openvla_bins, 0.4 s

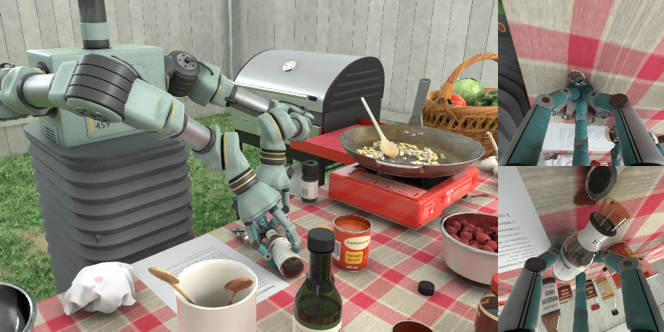R 79 169 893, 55 83 9, 83 -55 0, 46, tips 0 -42 155, 21 13 146, -23 13 147. L 43 139 1055, -8 98 18, 99 10 -12, 7, tips 0 11 146, 10 -6 147, -10 -6 146. Camera 517, -1 -94 -35

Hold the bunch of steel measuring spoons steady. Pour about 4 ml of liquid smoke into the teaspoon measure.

128 128 128 128 128 128 56 128 128 128 128 128 128 128 128 128 128 128 128 128 128 128 20 128 128 128 128 127 129 128 128 128
